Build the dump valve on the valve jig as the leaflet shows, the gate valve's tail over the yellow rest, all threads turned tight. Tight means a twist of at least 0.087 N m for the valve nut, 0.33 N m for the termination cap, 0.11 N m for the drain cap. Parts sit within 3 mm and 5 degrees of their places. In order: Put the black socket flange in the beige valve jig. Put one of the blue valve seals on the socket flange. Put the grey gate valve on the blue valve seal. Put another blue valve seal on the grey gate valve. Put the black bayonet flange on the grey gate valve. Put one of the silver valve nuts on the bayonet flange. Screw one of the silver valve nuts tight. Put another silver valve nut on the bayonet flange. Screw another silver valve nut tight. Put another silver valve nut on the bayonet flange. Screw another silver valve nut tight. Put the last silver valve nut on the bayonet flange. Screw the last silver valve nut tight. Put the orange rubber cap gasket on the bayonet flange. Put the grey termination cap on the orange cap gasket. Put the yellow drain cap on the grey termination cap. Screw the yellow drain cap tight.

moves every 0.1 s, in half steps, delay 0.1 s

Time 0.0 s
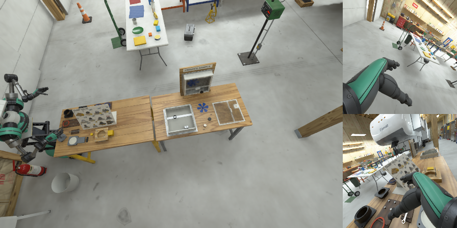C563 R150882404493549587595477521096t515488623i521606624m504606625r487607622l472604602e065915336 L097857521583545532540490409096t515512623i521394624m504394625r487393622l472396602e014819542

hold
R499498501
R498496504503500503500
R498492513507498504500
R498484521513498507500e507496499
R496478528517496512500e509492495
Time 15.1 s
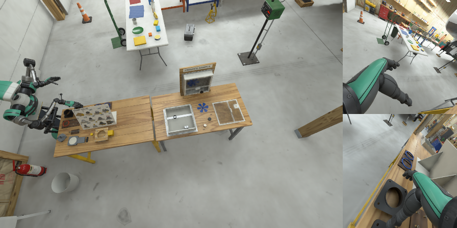C563 R155915500501600499599500515096t515473614i521621614m504621615r487622612l472616593e100872416 L120857559589545511517490402096t515512623i521394624m504394625r487393622l472396602e044819600

hold
R501504499
R503510497501500501500
R502522496
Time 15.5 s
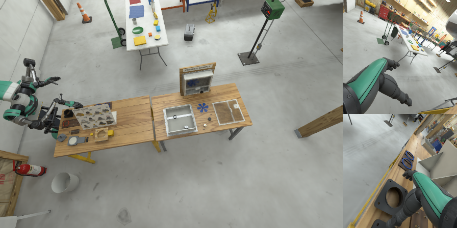C563 R156915500500600500599500515096t515473614i521621614m504621615r487622612l472616593e100872415 L120857559589545511517490402096t515512623i521394624m504394625r487393622l472396602e044819600

R503530494
R504538496500498500500
R503540497
R501540499
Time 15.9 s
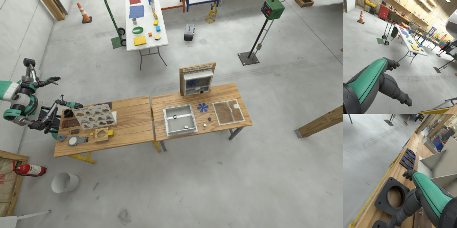C563 R156921499500600500599500515096t515473614i521621614m504621615r487622612l472616593e100875415 L120857559589545511517490402096t515512623i521394624m504394625r487393622l472396602e044819600

R500530500
R499520501
R499512501
R500506500
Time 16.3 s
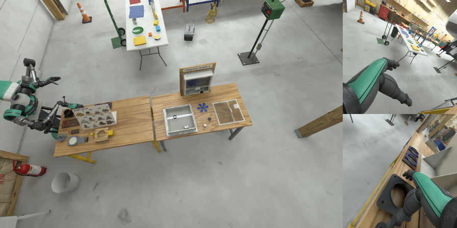C563 R156928499500600500599500516096t515473614i521621614m504621615r487622612l472616593e099878415 L120857559589545511517490402096t515512623i521394624m504394625r487393622l472396602e044819600

hold
hold
hold
Rt500504503i500495504m500495504r500494504l500494505
Rt500511507i500489508m500490508r500488508l500489508
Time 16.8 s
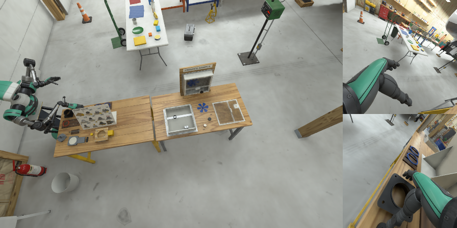C563 R156929499500600500599500516096t515473614i521621614m504621616r487622612l472616593e099878415 L120857559589545511517490402096t515512623i521394624m504394625r487393622l472396602e044819600

Rt500512507i500488508m500489508r500488508l500489508
Ri500487507m500487506r500488506l500492505
Rt500505503i500497501m500493503r500494503
Ri500497501m500499500r500499500l499501500
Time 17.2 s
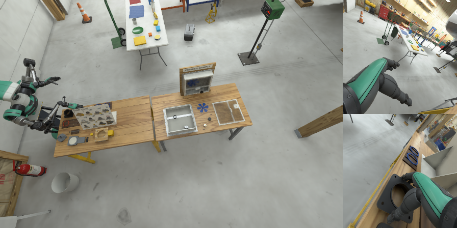C563 R157928499500600500599500516096t515482620i521610623m504608624r487608621l473600605e099878415 L120857559589545511517490402096t515512623i521394624m504394625r487393622l472396602e044819600

Rt500514505i500495502m500500499
Rt500522505i500491503m500497500r500499500
Rt500526506i500487504m500494501
hold
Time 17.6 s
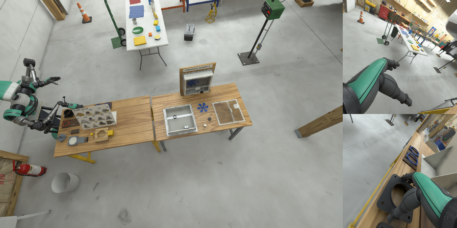C563 R156928499500600500599500516096t515484622i521610622m504610624r487610620l472602603e099878415 L120857559589545511517490402096t515512623i521394624m504394625r487393622l472396602e044819600

Rm500493501r500497501
Rt499523505
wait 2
R500492500e501490499
R500480497e502484496
R500456489500502500500
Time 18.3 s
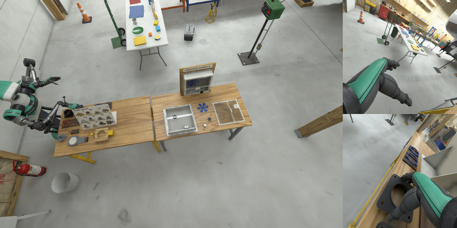C563 R156927499500600500599500516096t515484622i521610622m504609624r487609620l472602603e099878415 L120857559589545511517490402096t515512623i521394624m504394625r487393622l472396602e044819600

R498434474500506500500
R497412453500514500500
R499402432500520500500
R499406409500528500500e482458446
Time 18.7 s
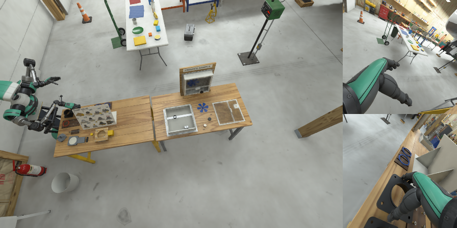C563 R156911490500600500600500507096t515484622i521610622m504609624r487609620l472602603e098871409 L120857559589545510517490402096t515512623i521394624m504394625r487393622l472396602e044819600

R497420392500534500500e473462440
R495434378499538501500e466470435
R496444371499540501500e459476434
R496458366499542501500e455484435
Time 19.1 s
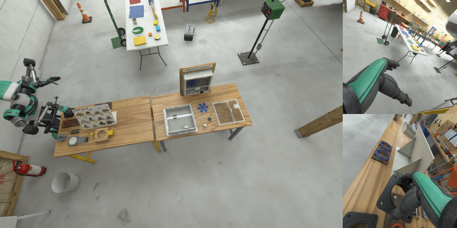C563 R156898469500600501599500484096t515484622i521610622m504609624r487609620l472602603e093865399 L120857559589545510517490402096t515512623i521394624m504394625r487393622l472396602e044819600

R496466363499544501500e452486441
R495476361499544501500
R496480360499544501500
R495488358499542501500
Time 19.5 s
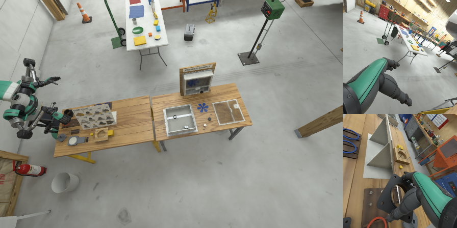C563 R155891437500600501587500452096t515484622i521610622m504609624r487609620l472602603e080862383 L120857559589545510517490402096t515512623i521394624m504394625r487393622l472396602e044819600

R495492358499540501500
R495496358499538501500
R495500361499536501500t499522505i499488504r501496501
R495504361499534499500e453494471
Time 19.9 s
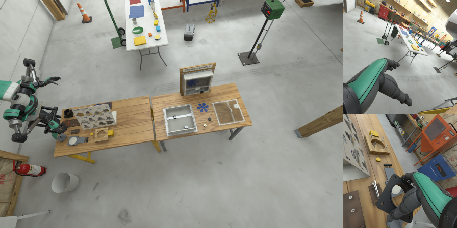C563 R154890411500600501573501432096t515484622i521610622m504609624r487609620l472602603e072862377 L120857559589545510517490402096t515512623i521394624m504394625r487393622l472396602e044819600

R495508361499532499500e453494473
R495512361499528499500e457498478
R495516364499524501500e461500482
R495518375499518501500
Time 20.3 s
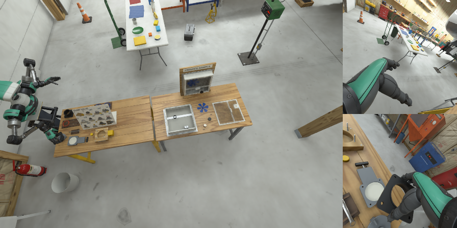C563 R153893383500600501556501417096t515484622i521610622m504609624r488609620l472602603e062862371 L120857559589545510517490402096t515512623i521394624m504394625r487393622l472396602e044819600

R494518395499512499500
R496514426499508499500
R498508455
R500502480
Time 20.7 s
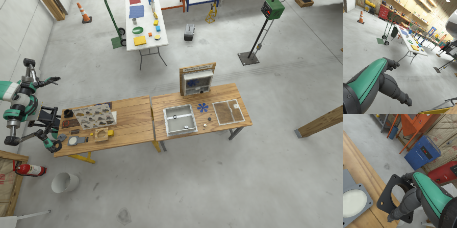C563 R153896362500600501549501413096t515484622i521610622m504609624r488609620l472602603e057862369 L120857559589545511517490402096t515512623i521394624m504394625r487393622l472396602e044819600

R500500494
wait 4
R499498501
hold
hold
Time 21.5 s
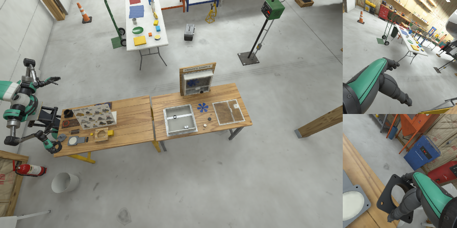C563 R153896361500600501549500413096t515484622i521610622m504609624r488609620l472602603e056862369 L120857559589545511517490402096t515512623i521394624m504394625r487393622l472396602e044819600

hold
R499490501e500496500 L497492500e504504504
R499476501e500486503 L497478500e510504510
R499462501e500474503 L497464500e508494512
R499452501499500499500e500468503 L497454500e505484509
R497444500e501468504 L497446500500500497500e504482507
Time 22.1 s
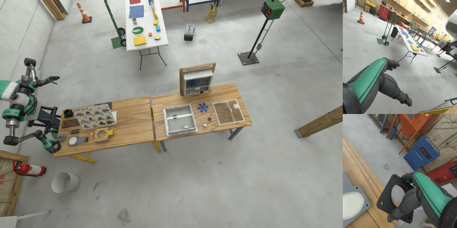C563 R153892361500600501549501413096t515484622i521610622m504609624r488609620l472602603e056859369 L119853559589545511517490402096t515512623i521394624m504394625r487393622l472396602e046819602

R500450500e501466504 L499450501e503478506
R500454500e503464506 L500454500e501472504
R501456501t500521505m501493502r499496501e501464504 L500458500e501468501
R500456500e501462504 L500458500e500468500
